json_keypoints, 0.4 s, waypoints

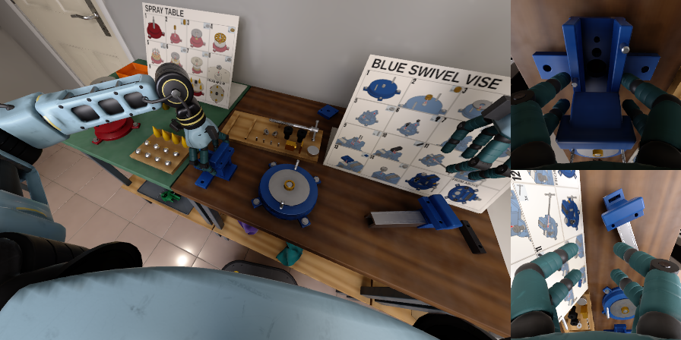R 400 -350 181, 0 0 -100, -98 22 0, 39, tips 19 -27 131, 19 27 131, -19 26 131, -19 -26 131. L 402 188 49, -5 -20 -98, 98 -21 0, 55, tips 19 35 131, 19 -36 131, -19 -41 131, -19 42 131. Base. Camera 123 13 450, 55 11 -83, 19 -98 0
{"right": {"points": [399.8, -350.3, 301.3, 428.8, -356.6, 181.4, 371.5, -343.9, 181.3], "thumb": [18.6, -27.4, 131.1], "index": [18.6, 27.5, 131.3], "middle": [-18.6, 26.5, 131.0], "ring": [-18.6, -26.4, 130.9]}, "left": {"points": [407.5, 211.5, 166.1, 438.6, 179.6, 48.6, 365.6, 195.6, 48.7], "thumb": [18.5, 34.7, 131.2], "index": [18.6, -36.3, 131.1], "middle": [-18.6, -41.3, 131.1], "ring": [-18.6, 42.4, 131.1]}, "base": [0.0, 0.0, 0.000]}

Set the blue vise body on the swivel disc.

{"right": {"index": [18.6, 27.4, 131.3], "middle": [-18.6, 26.1, 131.0], "ring": [-18.6, -26.1, 131.0]}, "left": {"points": [407.4, 211.7, 166.3, 428.5, 181.9, 48.8, 375.5, 193.5, 48.8], "thumb": [18.5, 17.8, 127.8], "index": [18.6, -11.6, 126.2], "middle": [-18.6, -16.8, 128.1], "ring": [-18.6, 17.4, 128.1]}, "base": [-0.1, 0.0, 0.000]}
